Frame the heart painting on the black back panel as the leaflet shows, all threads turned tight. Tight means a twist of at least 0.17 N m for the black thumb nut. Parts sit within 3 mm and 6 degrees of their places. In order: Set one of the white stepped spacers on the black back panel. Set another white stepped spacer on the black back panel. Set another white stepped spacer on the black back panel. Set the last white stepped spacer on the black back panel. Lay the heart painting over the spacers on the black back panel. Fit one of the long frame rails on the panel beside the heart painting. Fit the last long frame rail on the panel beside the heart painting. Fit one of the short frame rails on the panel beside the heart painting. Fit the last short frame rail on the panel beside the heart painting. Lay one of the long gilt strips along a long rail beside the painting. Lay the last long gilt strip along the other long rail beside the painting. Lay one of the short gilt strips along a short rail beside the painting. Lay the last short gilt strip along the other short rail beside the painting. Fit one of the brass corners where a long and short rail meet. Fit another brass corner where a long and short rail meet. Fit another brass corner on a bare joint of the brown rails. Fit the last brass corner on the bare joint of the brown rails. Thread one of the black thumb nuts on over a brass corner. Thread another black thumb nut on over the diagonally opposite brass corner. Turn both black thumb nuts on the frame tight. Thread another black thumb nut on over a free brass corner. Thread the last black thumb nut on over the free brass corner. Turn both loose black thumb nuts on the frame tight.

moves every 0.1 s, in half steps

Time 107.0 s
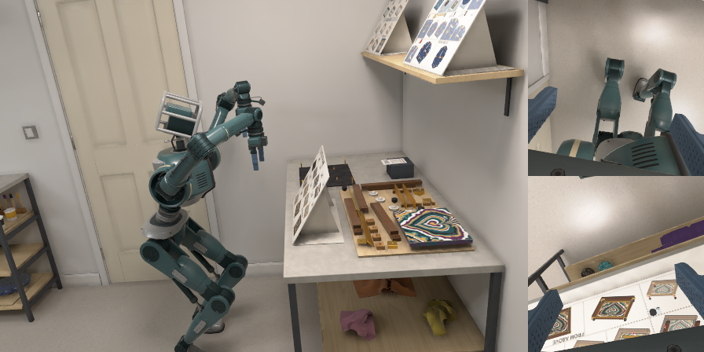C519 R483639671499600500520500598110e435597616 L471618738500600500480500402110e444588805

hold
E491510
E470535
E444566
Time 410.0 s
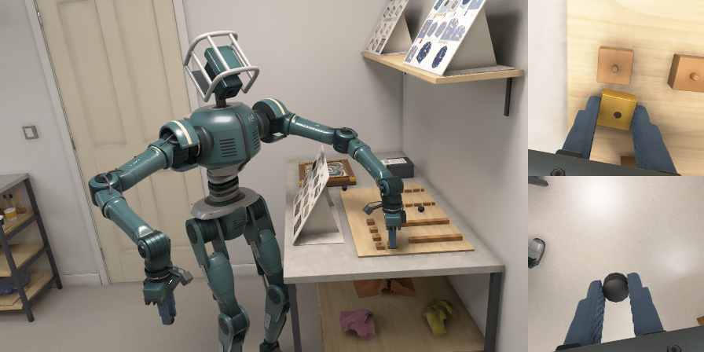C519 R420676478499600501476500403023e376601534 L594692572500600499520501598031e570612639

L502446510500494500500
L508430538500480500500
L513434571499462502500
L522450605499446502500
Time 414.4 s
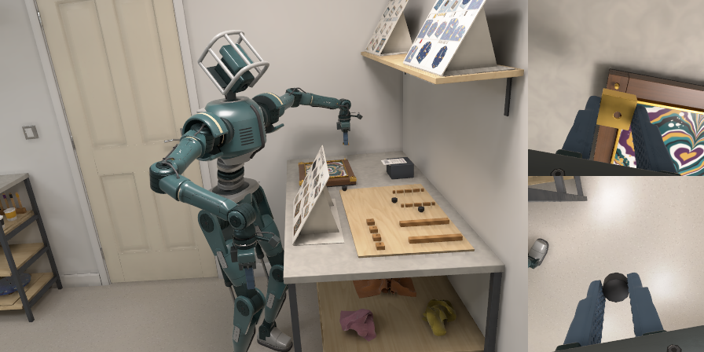C519 R473676508499600500503500400023e415601550 L603664809501600500488500401031e532589790

hold
hold
hold
hold
L500502500
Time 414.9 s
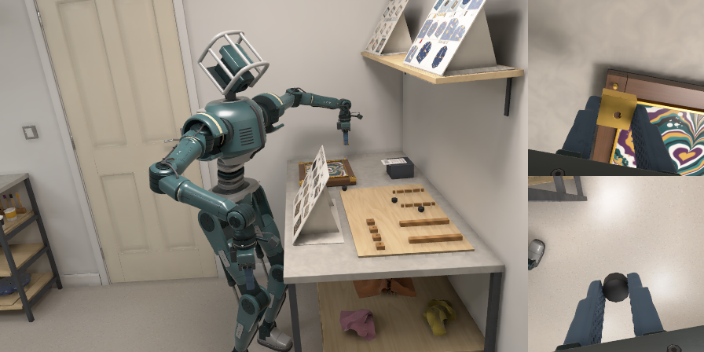C519 R473676508499600500503500400023e415601549 L603664809501600500488500401031e532589789

L498520501
L497540502500498500500
L497562502500496500500
L498574504500496500500
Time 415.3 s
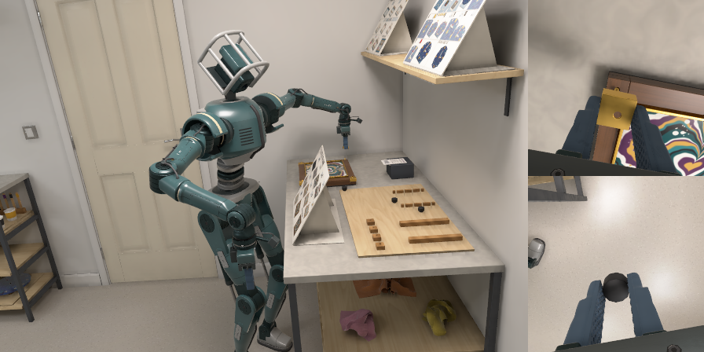C519 R473676508499600500503500400023e415601550 L602672809500600500489500401031e534590788

L496566505500496500500
L496546505500496500500
L497524502
hold
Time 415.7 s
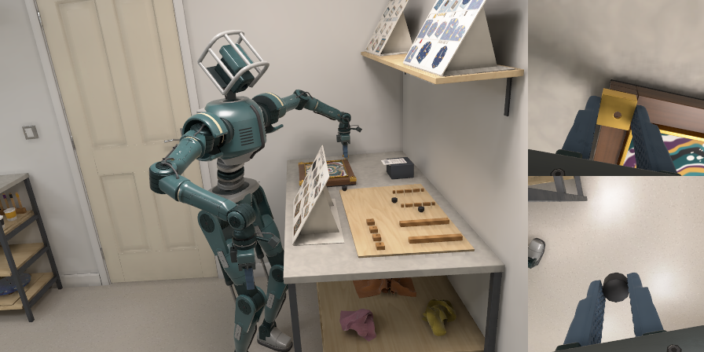C519 R473676508499600500503500400023e415601550 L601683810500600500492500400031e539592785

L500502500
hold
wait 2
L500502500
L499506498
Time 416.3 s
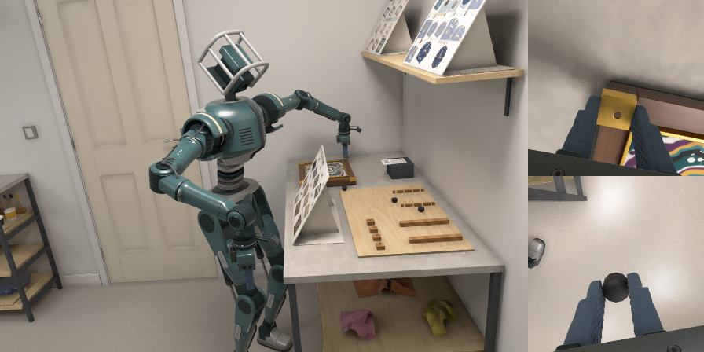C519 R473676508499600500503500400023e415601550 L601683810500600500492500400031e539592785

L499508496
L499510496500502500500
L501510497
L500510500
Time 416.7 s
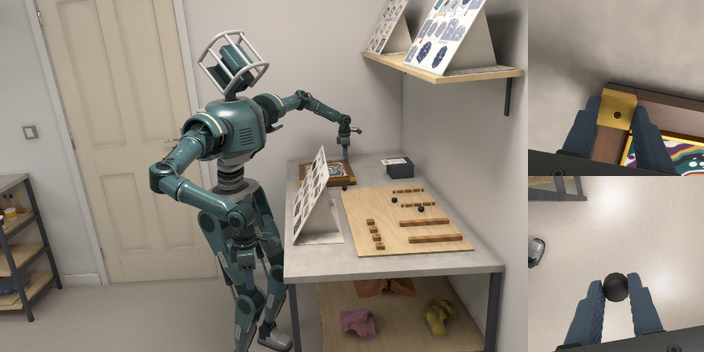C519 R473676508499600500503500400023e415601550 L601685809500600500491500400031e540592785

L501508502
L501508502
L500500500
hold
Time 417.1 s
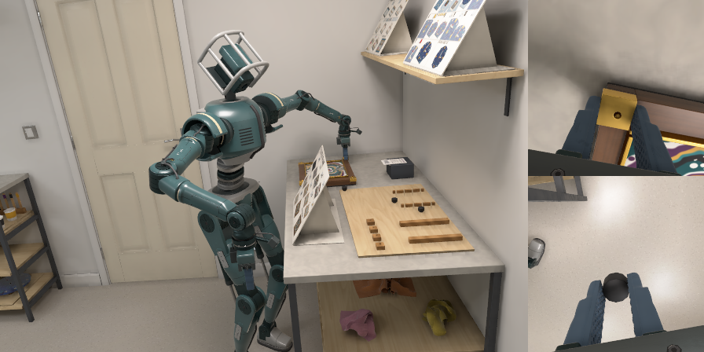C519 R473677508499600500503500400023e415601550 L601686809500600500491500400031e541593784

hold
hold
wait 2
L502498499
L502494499
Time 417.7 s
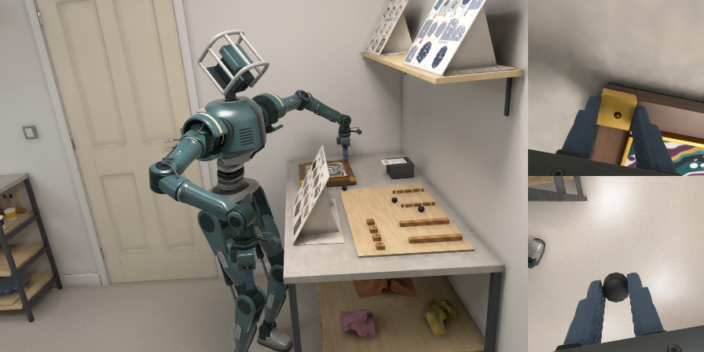C519 R473676508499600500503500400023e415601550 L601686809500600500491500400031e541592785

L500494500
L500496500
hold
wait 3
L499504498
